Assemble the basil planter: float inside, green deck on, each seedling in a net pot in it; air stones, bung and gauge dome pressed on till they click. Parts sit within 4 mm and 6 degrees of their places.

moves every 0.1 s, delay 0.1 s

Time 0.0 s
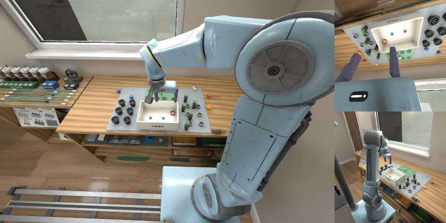C551 R495598344500600501400500502072e545520285

hold
B500496500
B500485500
B500470500
B500457500
B500448499
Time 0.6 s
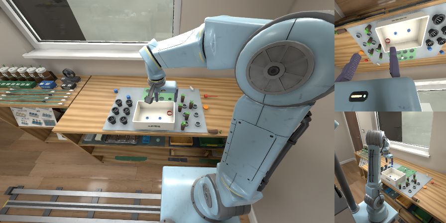C551 R495598344501600501400501502072e542520285

B500445499
B500446500
B500452500
B500461500
B500473500
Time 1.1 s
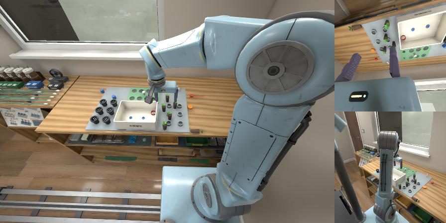C551 R495598344500600501400500502072e542520285

B500487500
hold
hold
hold
hold
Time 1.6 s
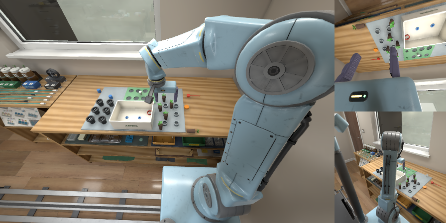C551 R495598344500600501400500502072e545520285

hold
R503502504500498500460
R508504508501496501500
R515508516502492502500
R521512523503488503500
R526516529503485503500
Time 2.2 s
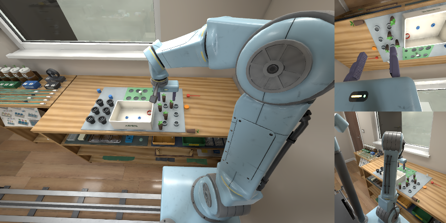C551 R499600348499600502400499495049e546520287

R530517532504483504500
R532517534504482504500
R532518535504482504500
R532518534504482504500
R531517533505483504500
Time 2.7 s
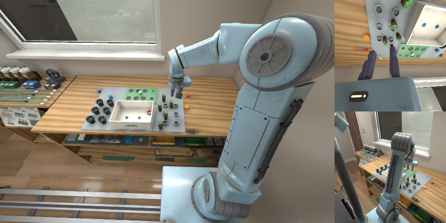C551 R515609366490599507407494463032e553524297

R532518534505482504500
R531518534504482504500
R531518534504482504500
R531518534505482504500
R531518534505482504500
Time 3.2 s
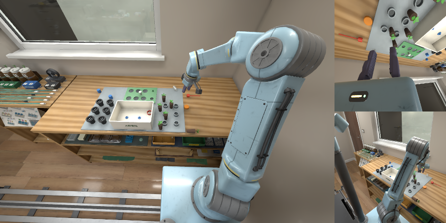C551 R532619384480598509426491434032e566532312

R532517534504482504500
R532518534504482504500
R531518534505482504500
R530517533505483504500
R531518533504483504500
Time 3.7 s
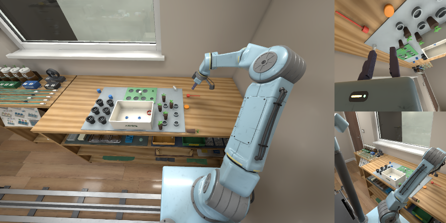C551 R549629403470595508454493412032e583549327

R532520533504482504500
R532522533504482504500
R529529531504483503500
R525536527504485503500
R518539519503489502500
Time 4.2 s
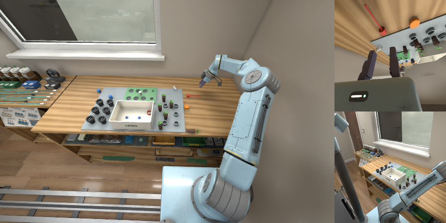C551 R566641421462592502486497401032e592574341

R512539513502493501500
R505533507
R503526503501499500500
R502516501
R501509500
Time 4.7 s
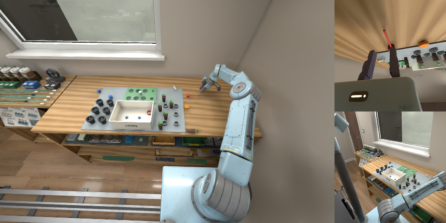C551 R572660427460591500498500400032e592592349

R500503500500500500500
hold
hold
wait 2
R499504501
R497509501
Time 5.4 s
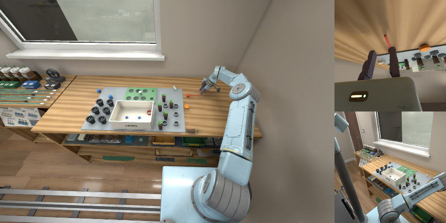C551 R572662428459591500498500400032e593594349

R495516501
R495520501
R496519502
R496514502
R497510502
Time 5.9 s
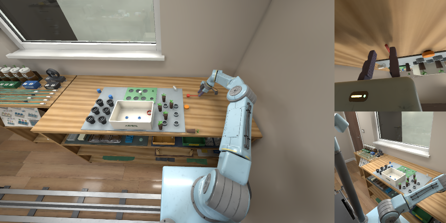C551 R570670428459591500498500400032e591599351

R499506501
hold
R500500500
R500500500500500501468
hold
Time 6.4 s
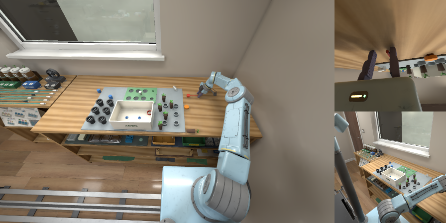C551 R569673429459591500498500400032e591601351

R500500500500500500500
hold
hold
hold
hold
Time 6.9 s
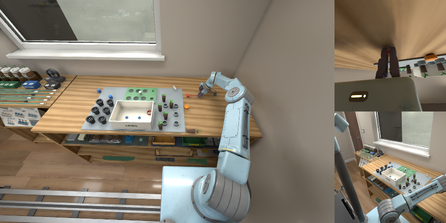C551 R569673429459591500498500400005e591601351

hold
R500495500
R500487500
R500475500e503487495
R500465500
R496457498501499498500
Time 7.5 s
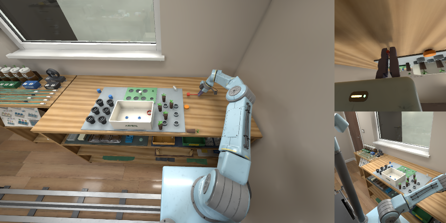C551 R569667429459591501498500400005e591598350

R490453495501499495500
R481455489502498492500
R473462485503496488500
R465472481503495485500
R462481479503496483500
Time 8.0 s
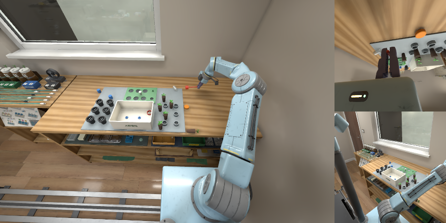C551 R562644425470595503502504400005e587576345

R462488479504496482500
R462490479504495482500
R462491480504495482500
R462491479504495482500
R462490479504495483500
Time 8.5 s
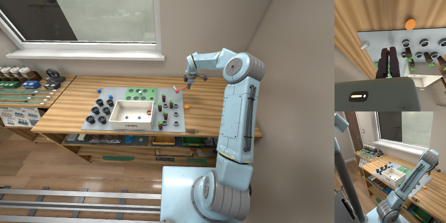C551 R541637413502600509513509401005e566556338

R461490479504495483500e457484489
R461490479504495482500e457488489
R462490480504496482500
R461489480504496482500
R461489480504495482500
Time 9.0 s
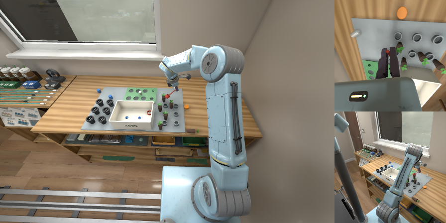C551 R520631402533592519525511404005e543547331

R461489479504495482500
R461490479504495482500
R461490480504495482500
R461489480504495482500
R460489480505495482500
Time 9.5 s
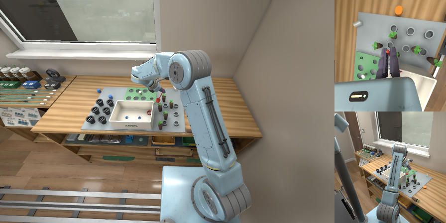C551 R498625390559575530536508407005e518548324

R460491480505495482500
R461498480504496482500
R462507480504496483500
R469520485503496486500e464529493
R480529490502497491500
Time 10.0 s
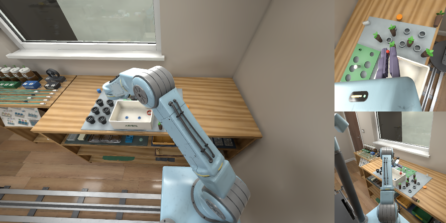C551 R477623379577549541546503411005e493557314

R490530495501499495500
R495524497
R499516499
R500509500
hold
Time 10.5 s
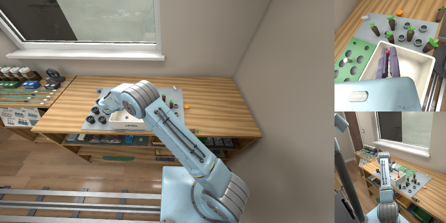C551 R471636376580541544548500412005e484568315

R500501501
hold
hold
hold
R502501503
R504503507
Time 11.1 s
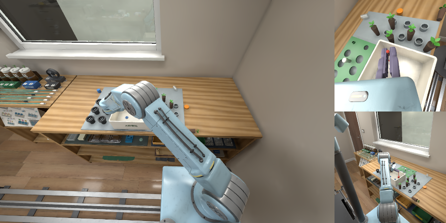C551 R471637376580541544548500412005e484569316

R508505513
R510508517
R509513514
R505516508
R501514503
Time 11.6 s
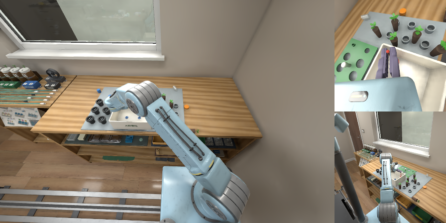C551 R475641383580541544548500412005e486572320

R500511501
R500508500
R500505500
hold
hold
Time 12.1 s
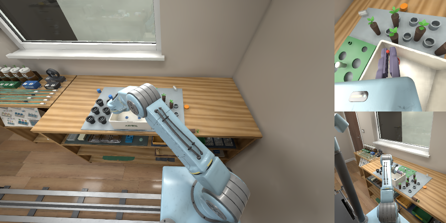C551 R475646384580541544548500413005e485575321

hold
R500500499500500500510
R500500499500500500508
hold
hold
R501500500
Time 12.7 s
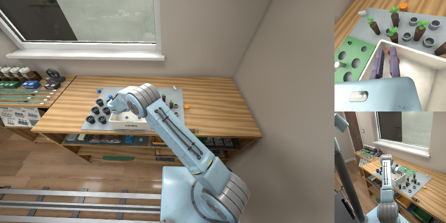C551 R475646383580541544548500413014e485575321

R501500499
R499498497
R494495495
R489488493
R484477492
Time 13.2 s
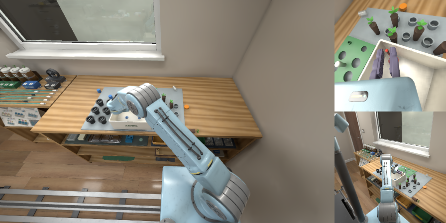C551 R474645382580541544548500413014e484575320

R491474494501503502500e502488494
R509480499504510506500
R523488505506514509500
R526495506506515509500
R525500506505516509500
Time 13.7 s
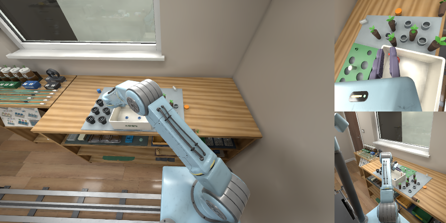C551 R475635381581546537537509407014e488569319

R525503506505516510500
R525503506506515510500
R524502505506515510500
R524501505506516510500
R525502506506516510500
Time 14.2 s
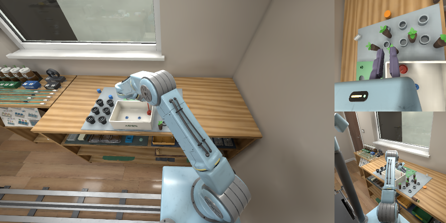C551 R489636384579558519506523403014e499565326

R524503506506515510500
R524502506506515510500
R524501506506515509500
R524502507505516509500e529495510
R524502507505516510500
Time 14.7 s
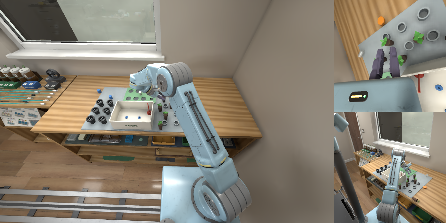C551 R502637387571571504473532409014e512560332

R524502507506515510500
R523502506506515510500
R523502507506516510500
R524501507506515510500
R523501507506515510500
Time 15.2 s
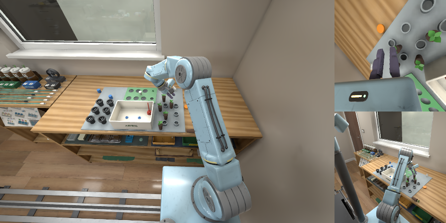C551 R515638391555583493442533426014e527557336

R523502507506516510500
R523502507506515510500
R523501507506515510500
R524501508506516510500
R523502509506515510500
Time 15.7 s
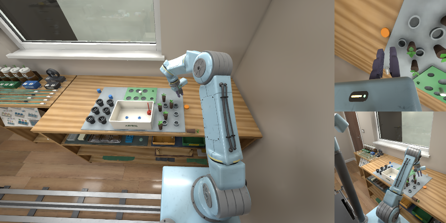C551 R528639395536593490418527450014e542553336

R523501508506515510500
R523501508505515510500
R523501508506515509500
R523501509506515509500e528499497
R522501508506515510500
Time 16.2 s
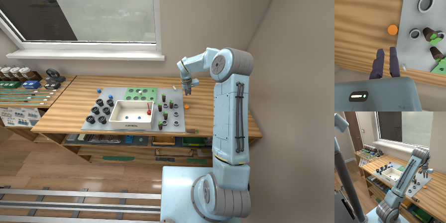C551 R541640399516599493403514478014e556551335

R520505507505513509500
R515508505504510506500
R510511504502507504500
R506511503501504502500
R502508501501501501500
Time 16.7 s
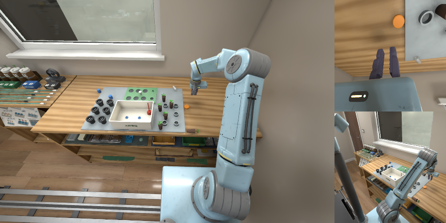C551 R550643403501600499400501501014e568552335

hold
hold
hold
B500502500
B500507500
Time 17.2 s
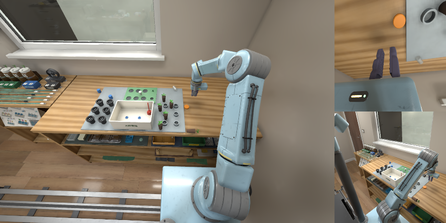C551 R551645403500600500400500501014e568553335

B500513500
B500519500
B500525500
B500531499
B500538499
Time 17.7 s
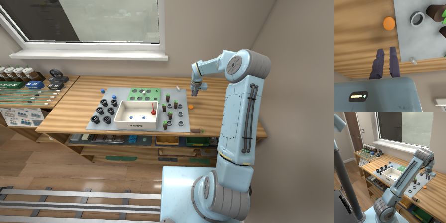C551 R551645403500600500400500501014e570553335

B500543500
B500548500
B500552499
B500557499
B500561499
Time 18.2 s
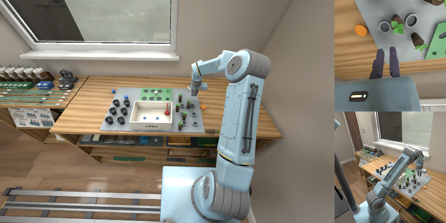C551 R551645403500600500400500501014e571553335

B499564500
B499566500
B500568499
B500569499
B500570499
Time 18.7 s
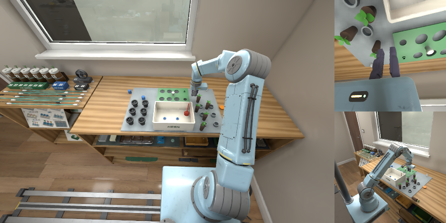C551 R551645403500600500400500501014e572553335

B500570499
B500570499
B499568499
B499567499
B500564500
